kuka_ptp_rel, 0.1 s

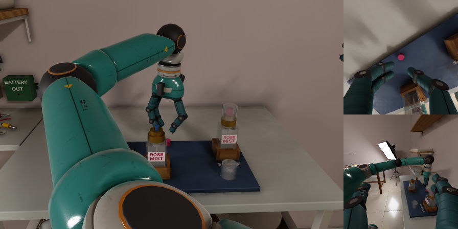R joints 79 38 13 106 117 -86 66, 456 -84 322, -14 99 -7, 99 14 2, 126, tips 0 -75 146, 12 74 147, -12 74 147. L joints 113 67 -67 73 -89 100 -81, 625 301 82, 1 4 -100, -40 -92 -5, 26, tips 0 22 145, 12 -21 146, -12 -21 147. Torso joints 333. Base. Camera -45 196 430, 90 12 -42, 14 -99 2

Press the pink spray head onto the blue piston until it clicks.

L: PTP_REL {A1 -0.38, A2 -0.40, A3 -0.33, A4 -0.29, A5 -0.45, A6 -0.33, A7 1.91}
L: GRIP(27.2)
